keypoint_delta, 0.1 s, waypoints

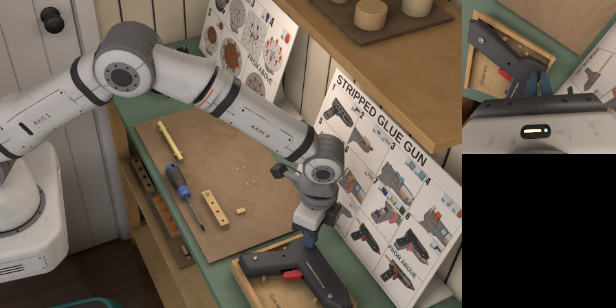R 161 960 752, -1 100 0, 50 0 87, 8. Base. Camera 1035, 0 69 72, 100 0 0

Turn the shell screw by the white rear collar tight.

R499499501495501521507501477 B499500500
